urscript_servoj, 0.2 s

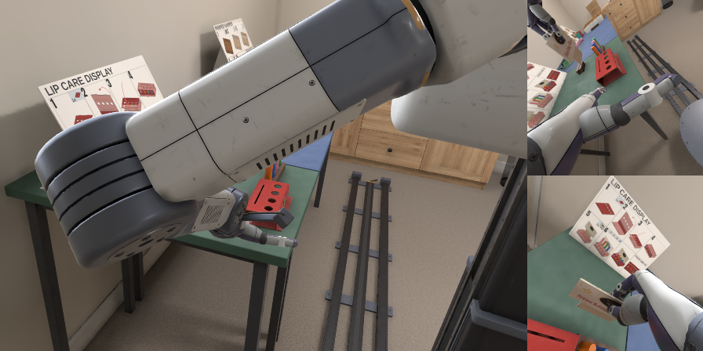R joints 36 64 -65 122 22 -65 64, 476 -274 973, 2 -9 -100, 100 2 2, 0, tips 15 40 124, 23 52 126, 7 53 125, -10 41 57, -22 41 51. L joints 55 34 -111 102 35 -24 22, 351 25 819, -4 -2 -100, -29 96 -1, 96, tips 123 -21 42, 27 -144 97, 4 -153 102, -18 -145 97, -39 -123 85. Torso joints 856. Base. Camera 113 626 1350, 28 -84 -46, -93 -36 10
servoj([0.6316, 1.1131, -1.1325, 2.1225, 0.3808, -1.1342, 1.1086]) # right
rq_move(255) # right
set_thumb([0.015, 0.040, 0.124]) # right
set_index([0.023, 0.052, 0.126]) # right
set_middle([0.007, 0.053, 0.125]) # right
set_ring([-0.010, 0.041, 0.057]) # right
set_little([-0.022, 0.041, 0.051]) # right
servoj([0.9560, 0.6009, -1.9434, 1.7717, 0.6184, -0.4138, 0.3760]) # left
rq_move(0) # left
set_thumb([0.123, -0.021, 0.042]) # left
set_index([0.027, -0.144, 0.097]) # left
set_middle([0.004, -0.153, 0.102]) # left
set_ring([-0.018, -0.145, 0.097]) # left
set_little([-0.039, -0.123, 0.085]) # left
set_torso([0.856])
set_base([0.000, 0.000, 0.0000])

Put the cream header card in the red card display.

servoj([0.6135, 1.0508, -1.1915, 2.2500, 0.2652, -1.3197, 1.1821]) # right
set_thumb([0.018, 0.060, 0.116]) # right
set_index([0.021, 0.040, 0.121]) # right
set_middle([0.005, 0.044, 0.120]) # right
set_ring([-0.010, 0.043, 0.056]) # right
set_little([-0.021, 0.041, 0.051]) # right
servoj([0.9649, 0.5981, -1.9557, 1.7708, 0.6099, -0.4079, 0.3924]) # left
set_thumb([0.123, -0.021, 0.043]) # left
set_middle([0.004, -0.153, 0.101]) # left
set_ring([-0.019, -0.146, 0.097]) # left
set_base([0.000, 0.000, 0.0001])
